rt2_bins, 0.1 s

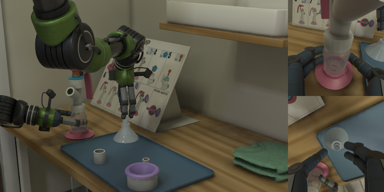R 601 -18 894, 0 0 -100, -59 -81 1, 33, tips 0 -26 146, 12 24 147, -12 24 147. L 540 134 853, 94 -11 -31, -12 -99 0, 44, tips 0 31 145, 12 -30 146, -12 -30 146. Base. Camera -460 -938 1334, 75 60 -27, 62 -79 -2

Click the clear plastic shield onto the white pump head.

0 128 128 122 128 128 128 188 128 128 128 128 128 128 128 128 128 128 128 128 128 128 128 197 128 128 128 128 128 128 128 128 128 128 128 128
